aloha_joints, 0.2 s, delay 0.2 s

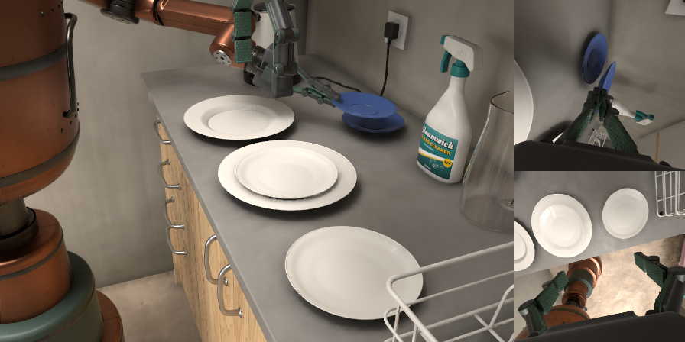R joints 101 92 -93 110 -72 85 -144, 438 -343 275, 0 0 -100, 0 -100 0, 138. L joints 53 37 -56 83 -151 25 -54, 738 -22 86, 75 -54 -38, 31 -22 92, 2. Torso joints 502. Camera 209 -935 495, 31 81 -50, 94 -35 0
[0.920, 0.641, -0.984, 1.455, -2.630, 0.431, -0.935, 0.01, 1.758, 1.607, -1.630, 1.923, -1.251, 1.477, -2.518, 1.00, 0.502]

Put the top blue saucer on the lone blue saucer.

[0.934, 0.577, -0.959, 1.269, -2.657, 0.399, -0.926, 0.00, 1.758, 1.608, -1.630, 1.923, -1.250, 1.477, -2.518, 1.00, 0.502]
